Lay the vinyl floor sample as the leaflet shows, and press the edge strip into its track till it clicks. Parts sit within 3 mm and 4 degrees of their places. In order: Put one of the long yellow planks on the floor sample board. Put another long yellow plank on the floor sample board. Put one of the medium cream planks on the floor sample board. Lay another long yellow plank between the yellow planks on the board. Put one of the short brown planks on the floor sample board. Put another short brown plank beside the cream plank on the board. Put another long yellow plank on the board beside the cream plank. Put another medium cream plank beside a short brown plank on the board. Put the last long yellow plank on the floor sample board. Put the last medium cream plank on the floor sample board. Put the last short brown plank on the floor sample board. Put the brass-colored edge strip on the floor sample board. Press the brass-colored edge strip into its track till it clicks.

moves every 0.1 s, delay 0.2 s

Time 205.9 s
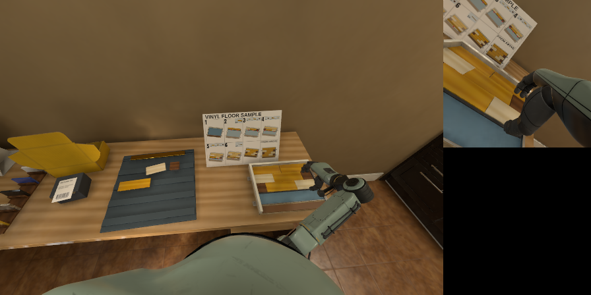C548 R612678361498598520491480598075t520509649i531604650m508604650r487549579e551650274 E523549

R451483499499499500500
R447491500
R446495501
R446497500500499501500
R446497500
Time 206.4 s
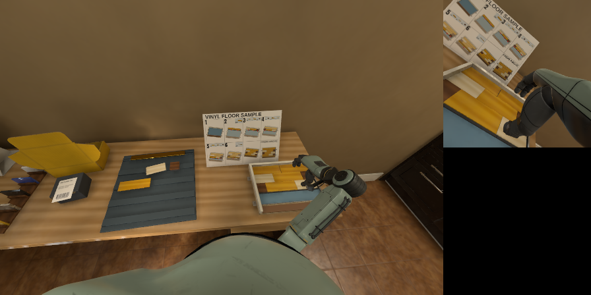C548 R593666360499598519491481598077t520508649i531605650m508605650r487549579e542655272 E523549

R446498500499499501500
R446498500
R446498500
R447498500500498501500
R447498499
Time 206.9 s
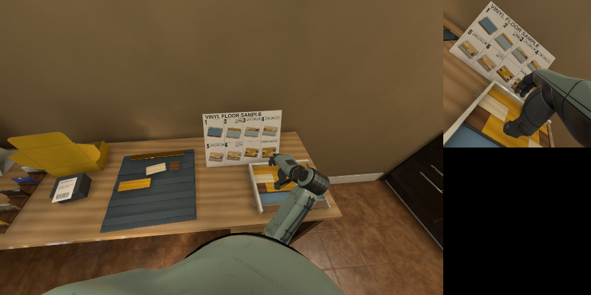C548 R563664360499598519490481598077t520508649i531605650m508605650r487549579e526661266 E523549

R447499499
R447499500
R446499500
R446499500500499501500
R447499500
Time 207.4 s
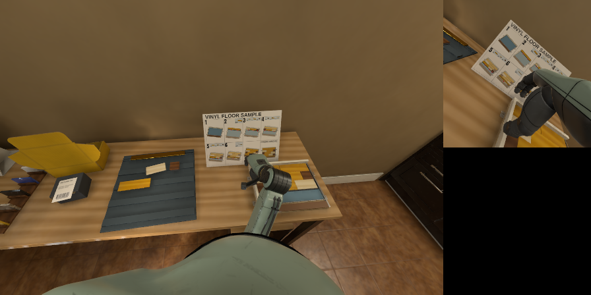C548 R534663360498598518489482598077t520508649i531605650m508605650r487549579e514664258 E523549

R447500500500499500500
R447501499499499500500
R447500499
R447500500500499501500
R446501500
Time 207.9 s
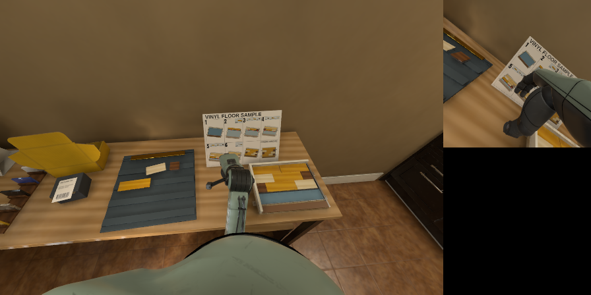C548 R504663359499598517488483598077t520508649i531605650m508605650r487549579e508665253 E523549

R447501500500498501500
R447501500
R447502500
R447502500
R446502499
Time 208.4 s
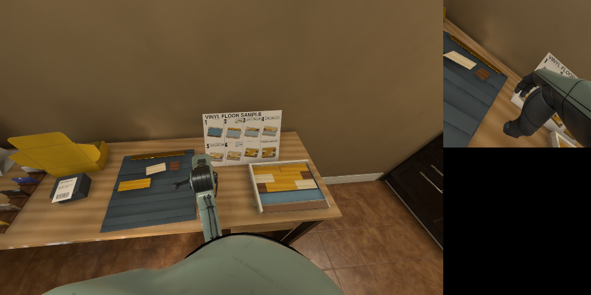C548 R474664359498599517486483598077t520508649i531605650m508605650r487549579e504665255 E523549

R447502499500499501500
R447503500
R447503500499499501500
R447503500
R447503500500499500500
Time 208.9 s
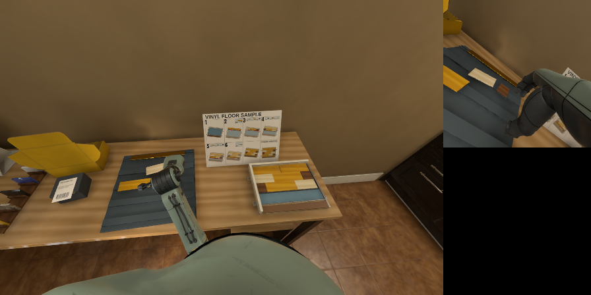C548 R445665359498599517486483597077t520508649i531605650m508605650r487549579e495663262 E523549

R447503500
R447504500500499501500
R447506500499499501500
R448508500
R451513500498499500500
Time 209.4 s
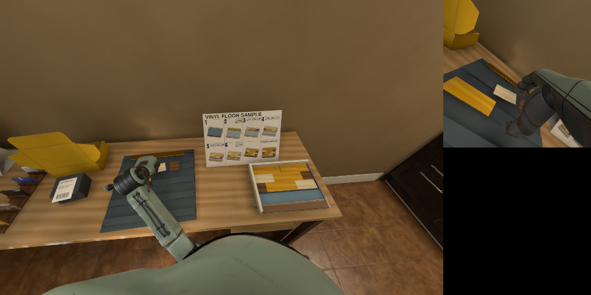C548 R415667358498599516485484598077t520508649i531605650m508605650r487549579e480658270 E523549

R456518500496499500500
R470522501494499500500
R484524501492499500500
R495519502493500500500
R500511502496500500500
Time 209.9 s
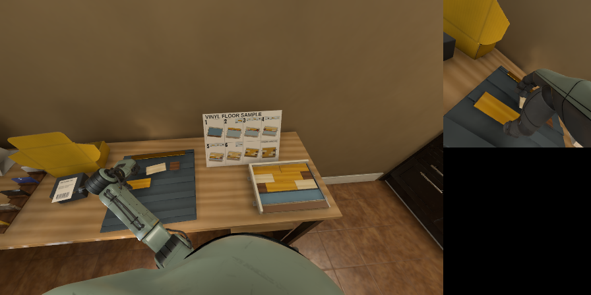C548 R391676358500600510483491598077t520508649i531605650m508605650r487549579e466651276 E523549

R501505500498500501500
hold
R501500500
hold
hold
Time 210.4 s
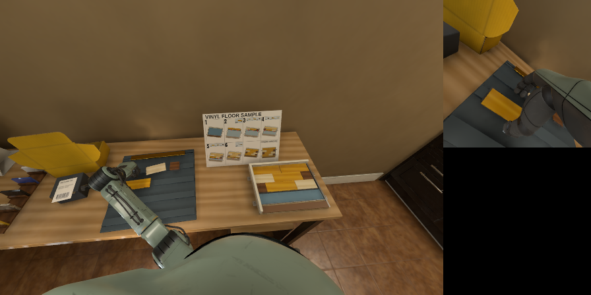C548 R389681358499600502483498599077t520508649i531605650m508605650r487549579e464650278 E523549

hold
R500507500499500499500t500504500i500498500m500497500
R500514500498500499500t500508500i500494500m500494500
R501516501t500511500i500491500m500491500
R501513501t500511500i500490500m500489500
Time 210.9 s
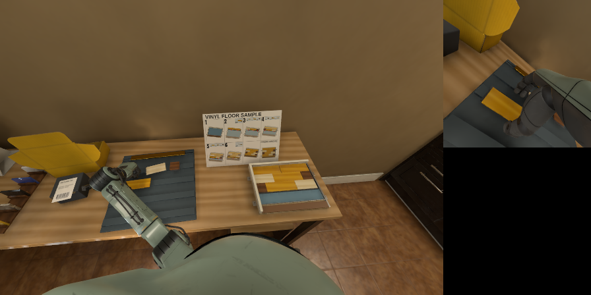C548 R389684358500600501483499599074t520510649i531604650m508603650r487549579e464650278 E523549

R501508500t500509500i500489500m500489500
R500504500t500501500i500499500m500499500
Rt500504499i500499499m500499499r500500498
Rt500509499i499498500m500498499r500500496
Ri499497500
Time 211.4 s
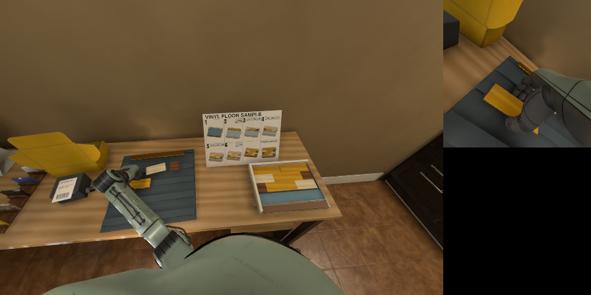C548 R389688358500600500483500599055t520519649i531593650m508593650r487549579e465650278 E523549

R500500500t501510499i499495500m500494499r500500497
Ri500494499r500500497
Rr500500497
Rr500500497
Rr500501497
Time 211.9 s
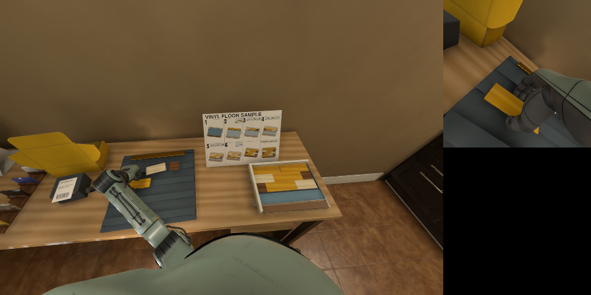C548 R389689358500600500483500599052t520521648i531593650m509593650r487549574e465650277 E523549

hold
R500496500r500501497
R500491499
R500483496500502500500r500501498
R500478491500505500500
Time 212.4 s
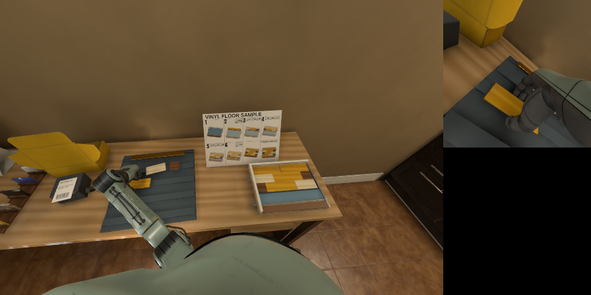C548 R389688358500600500483500599052t520521649i531592650m509593650r487550570e465650277 E523549

R500480482500510500500r499501499
R501487474499514500500
R501494471499516500500
R501499471500517499500
R501505471500516499500
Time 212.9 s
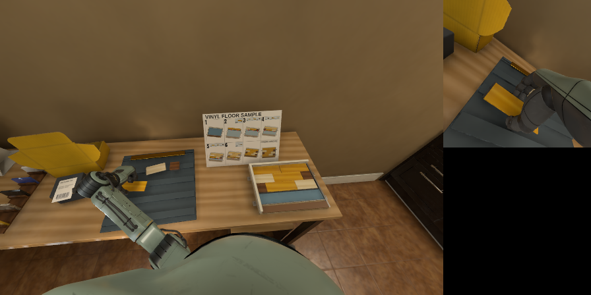C548 R390679349499600500501500600052t520521649i531592650m509593650r486551568e463650275 E523549

R500511473499515499500
R500518482499511499500
R500521491
R501517497
R501509500500501500500
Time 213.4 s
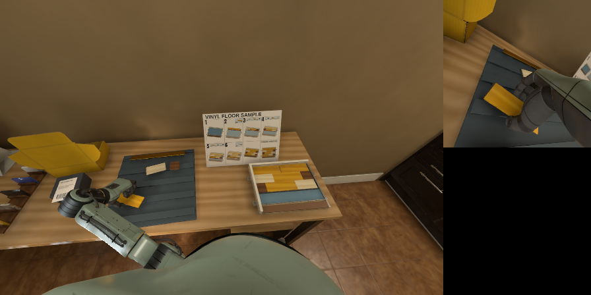C548 R390684337500600500526500597052t520521649i531592650m509592650r486551568e460650269 E523549

R500503500
hold
R500500500
hold
hold
hold
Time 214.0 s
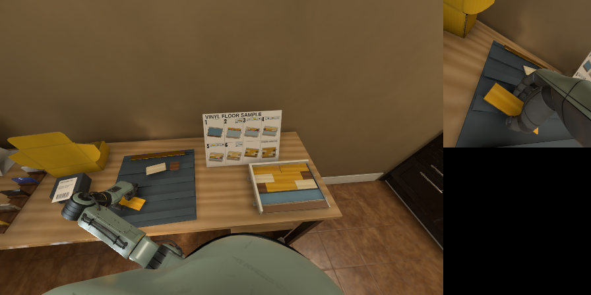C548 R390688336500600500527500596052t520521649i531592650m509593650r486551568e461651268 E523549

Rt500505500i500497500m500497500
Rt501500500i500499500m500499500
Rt500499500i500501500m500501500
hold
Rt499500500i500502500m500502500
Rt500499500
Rt500498500i500502500m500502500
Ri500501500m500501500
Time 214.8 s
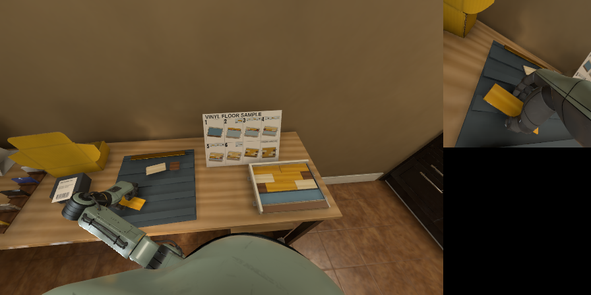C548 R390688336500600500527500596055t520519649i531594650m509594650r486551568e461651268 E523549

Rt500498500r500498504
Rr501497507
Rr501497508
Rr500499507
Rr500500505
hold
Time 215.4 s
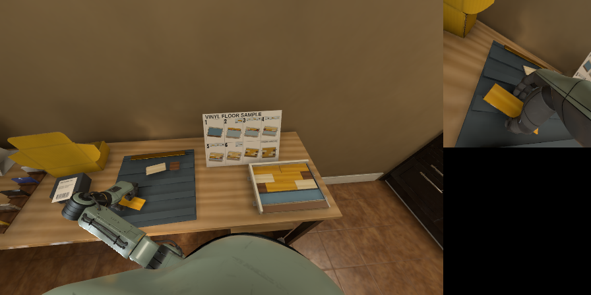C548 R390688336500600500527500596059t520517649i531595650m509595650r487548574e461651268 E523549

hold
R500497500r500500501
R500491500e500491500
R500485500e500483500
R500483499e501481500
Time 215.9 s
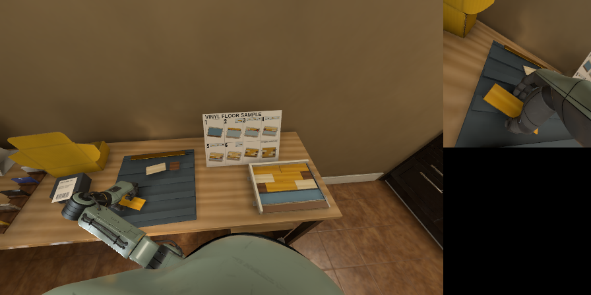C548 R390688336500600500527500596059t520517649i531595650m509595650r487548579e461651268 E523549

R501488499e501487500
hold
hold
hold
hold
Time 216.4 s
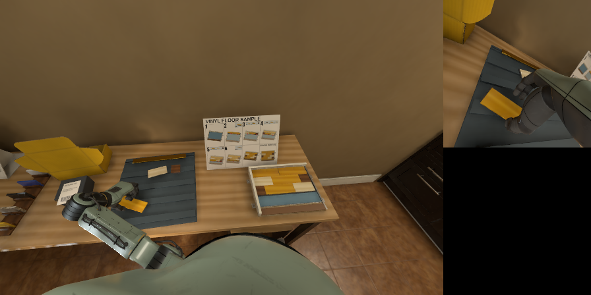C548 R390688336500600500527500596059t520517649i531595650m509595650r487548580e461651268 E523549

R500491498
R500483496t500496500i500504500m499504500
R499473495500499500500t500493500i500508500m499508500
R499467496500497500500t500492500i500509500m500509500
R499471498499491500500t500494500
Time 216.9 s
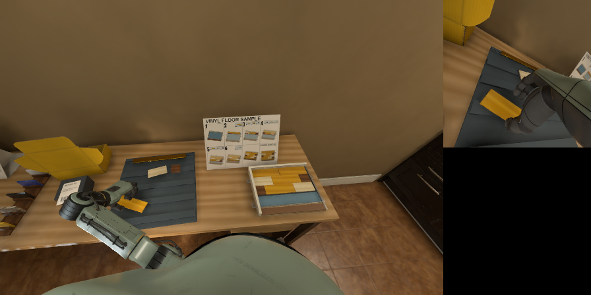C548 R390685335500600500527500596061t520516649i531596650m508596650r487548580e461651268 E523549

R499481500499485500500
R500489501500482500500
R500494500500481500500
R500497500500481500500
R500499501500481500500
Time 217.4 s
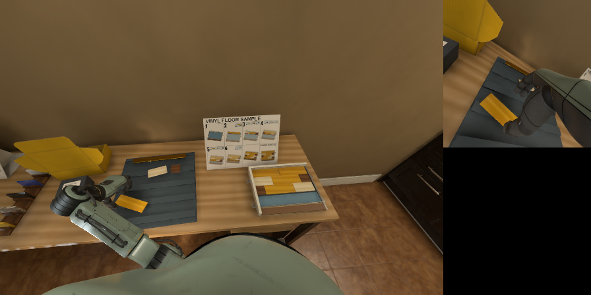C548 R390672334500600500506500600078t519508649i531605650m508605650r487548580e462651268 E523549

R500500501499481500500
R501500500499481500500
R501499500500481501500
R501500500500482501500
R500501500500482500500
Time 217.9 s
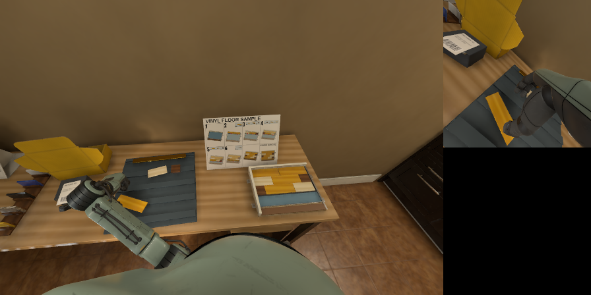C548 R390671335501600499470501595078t519508649i531605650m508605650r487548580e468654268 E523549

R500501501500481500500
R500501501499481500500
R501501501499482500500
R500502500500482501500
R500502500500481501500
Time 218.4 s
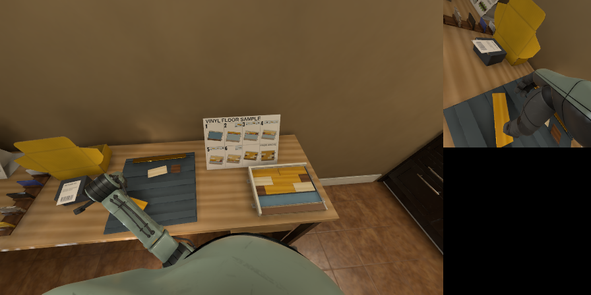C548 R390672335501600499438501578078t519508649i531605650m508605650r487548580e472656270 E523549

R501502500499481500500
R500502500499482500500
R500502501500482500500
R500502501500481500500
R501502500499481500500
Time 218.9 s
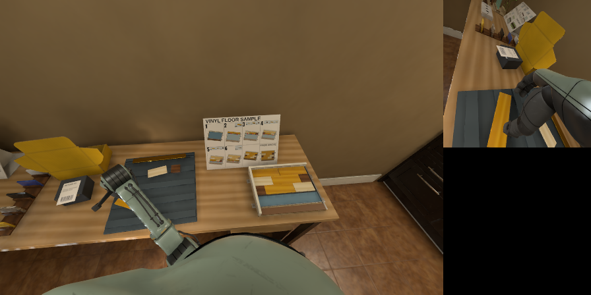C548 R390673335501600499414502552078t519508649i531605650m508605650r487548580e474655274 E523549

R500502500499482500500
R500503501500482500500
R500503501500481500500
R501503500499481500500
R500504500499482500500
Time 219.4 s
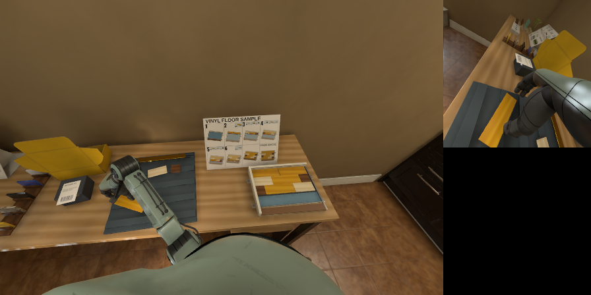C548 R390674335502600500402502518078t519508649i531605650m508605650r487548580e474653279 E523549

R500504501500482500500
R500504500500481500500
R500504500500481500500
R500504501500482500500
R501504501500482500500
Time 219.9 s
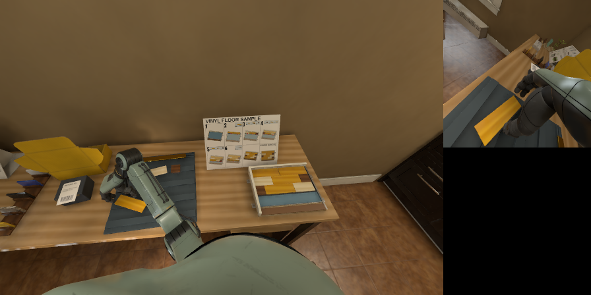C548 R390676335502600501402502481078t519508649i531605650m508605650r487548580e471649286 E523549

R501504500499481500500
R500504500499481500500
R500504500500482500500
R500505500500482500500
R500505500500481499500
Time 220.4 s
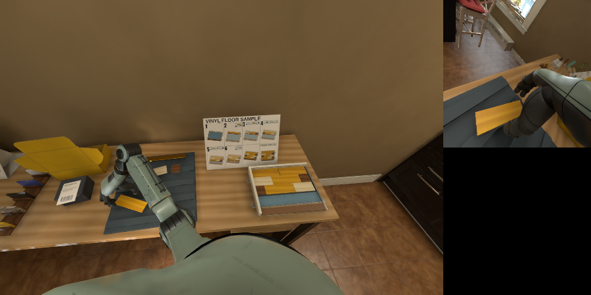C548 R390679336502600501415502448078t519508649i531605650m508605650r487548580e466643293 E523549

R500505500500481499500
R500505501500482500500
R500506501500482500500
R501506500500482500500
R501507500499482500500
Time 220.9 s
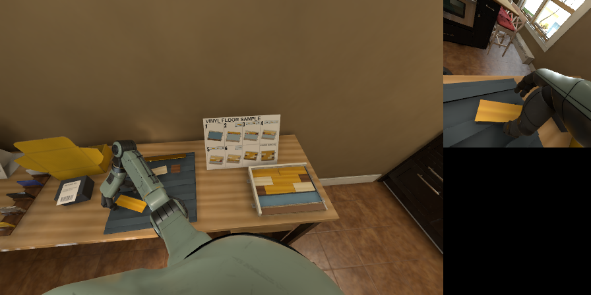C548 R390682336501600502439502421078t519508649i531605650m508605650r487548580e460636298 E523549

R500508500499483501500
R500507500499486501500
R500507500499490500500
R500506501499493500500
R501505501499496500500
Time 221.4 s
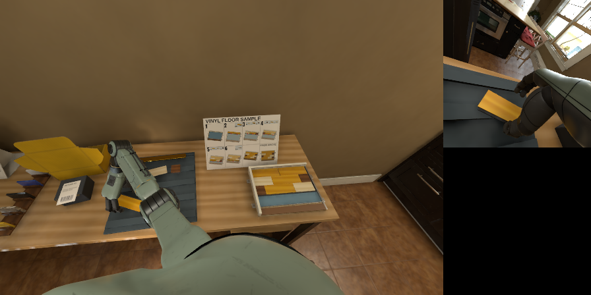C548 R390686336500600500467500406078t519508649i531605650m508605650r487548580e454627303 E523549

R500503500
R500501500
hold
hold
R501508502499500501500t500504500i500497500m500496500
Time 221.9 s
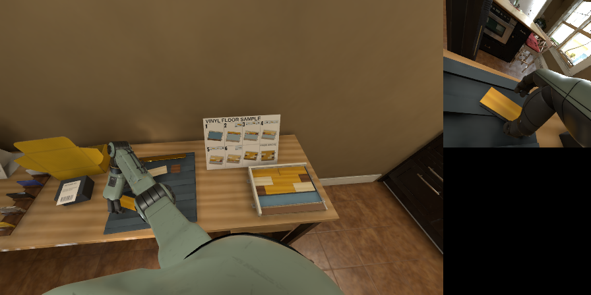C548 R390688336500600499474499403078t519508649i531605650m508605650r487548580e451623305 E523549

R501515503498500501500t500507500i500493500m500493500
R500515502t500510500i500490500m500490500
R499512501t500511500i500489500m500489500
R500508500t500510500i500490500m500494500
R500504500t500502500i500498500m500498500r500500499
